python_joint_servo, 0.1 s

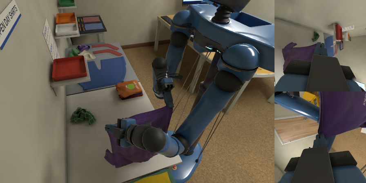R joints -41 24 140 38 -104 72, 332 184 473, 11 89 -44, 7 -44 -89, 3. L joints 21 39 109 62 -106 22, 621 220 473, 52 -71 -48, -24 -66 71, 3. Torso joints 707. Base. Camera 650 606 1023, -25 -69 -68, -95 32 3
right.servo_j([-0.723, 0.419, 2.447, 0.664, -1.811, 1.259])
right.gripper.move(0.003)
left.servo_j([0.365, 0.674, 1.908, 1.083, -1.859, 0.387])
left.gripper.move(0.003)
torso.move(0.707)
base.move(0.000, 0.000, 0.000)

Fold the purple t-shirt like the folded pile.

right.servo_j([-0.721, 0.418, 2.448, 0.667, -1.810, 1.257])
right.gripper.move(0.000)
left.gripper.move(0.000)
